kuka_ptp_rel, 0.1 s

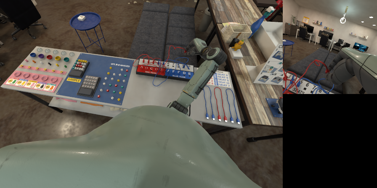R joints 26 34 88 40 -75 -17, 780 -153 240, 33 35 -88, 93 1 35, 0, tips 19 42 149, 21 69 150, 8 54 75, -14 52 67. Torso joints 572. Base. Camera 93 14 803, 45 11 -88, 23 -97 0

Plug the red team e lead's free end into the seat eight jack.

GRIP(0.3)
SET_torso({t1 -9.3})
